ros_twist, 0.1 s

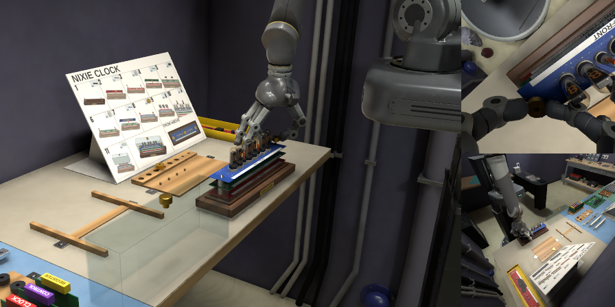R 385 -148 97, 0 0 -100, 83 56 0, 18, tips 0 -24 157, 30 95 176, 0 18 159, -30 95 176. Base. Camera 135 1078 541, 27 -89 -36, -95 -30 3

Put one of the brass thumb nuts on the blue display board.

twist: {linear: {x: 0.001, y: -0.005, z: -0.012}, angular: {x: 0.00, y: 0.00, z: 0.00}}
gripper: {position: 0.004}
thumb: {thumb_x: 0.000, thumb_y: 0.000, thumb_z: 0.000}
index: {index_x: 0.000, index_y: 0.000, index_z: 0.000}
middle: {middle_x: 0.000, middle_y: 0.000, middle_z: 0.000}
ring: {ring_x: 0.000, ring_y: 0.000, ring_z: 0.000}
cmd_vel: {linear: {x: 0.000, y: 0.000}, angular: {z: 0.00}}
